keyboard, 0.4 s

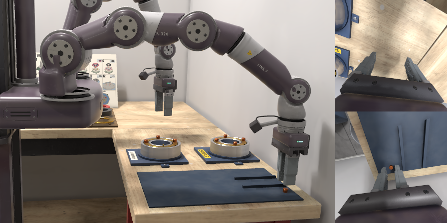R 310 348 962, 1 100 0, -19 0 98, 23. L -6 283 1465, 1 100 0, -38 0 93, 81. Base. Camera 390, 1 19 98, 100 -4 0

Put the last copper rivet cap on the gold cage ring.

R> f9
